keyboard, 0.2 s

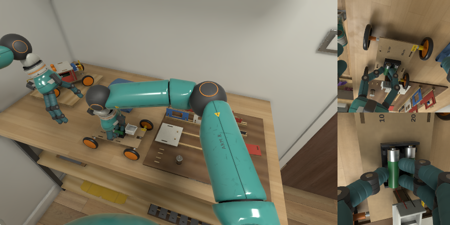R -187 553 446, 0 96 27, 25 -26 93, 10, tips 0 -14 145, 12 14 146, -12 13 146. L -350 457 482, 34 94 -4, 11 0 99, 120, tips 0 69 145, 12 -68 147, -12 -67 147. Base. Camera 621, 2 71 71, 100 -3 0

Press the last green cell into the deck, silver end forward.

R> z5 thumb 0 -3 0 index 0 2 0 middle 0 2 0
